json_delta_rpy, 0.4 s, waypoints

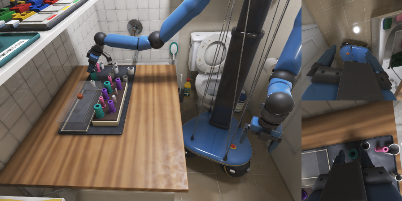R 366 -839 92, 21 -45 -87, -91 -42 0, 48. L 510 150 55, 0 0 -100, 0 -100 0, 94. Camera 1078 -10 683, -66 -37 -66, -46 89 -4

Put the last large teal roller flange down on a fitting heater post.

{"right": {"position": {"x": 0.3, "y": -0.2, "z": -29.6}, "grip": 0.34}, "left": {"position": {"x": 0.1, "y": 0.0, "z": -0.1}, "rotation": {"roll": 0.0, "pitch": 0.0, "yaw": 0.1}}}
